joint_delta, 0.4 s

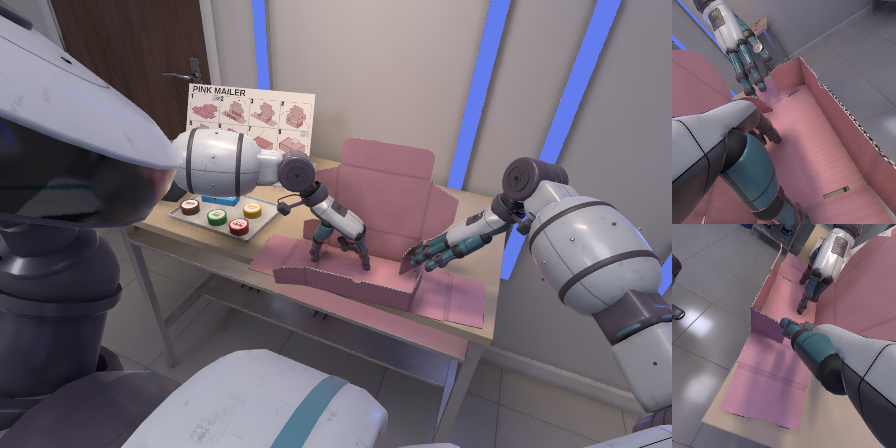R joints 95 50 -54 92 90 -89 -49, 744 -293 869, -2 -26 -97, 9 96 -26, 34, tips 73 128 92, 38 178 119, 6 187 128. L joints 114 39 -93 99 96 -48 -25, 728 1 820, 2 -1 -100, -20 98 -1, 76, tips 23 9 152, 22 -120 155, 8 -55 93. Torso joints 354. Base. Camera 43 -249 1445, 76 30 -58, 39 -92 4

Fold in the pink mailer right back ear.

R520462467539423475669501t499500501i499499501m501503497 L495500496499495505499498t503498501i501502500m500500500 B500500500
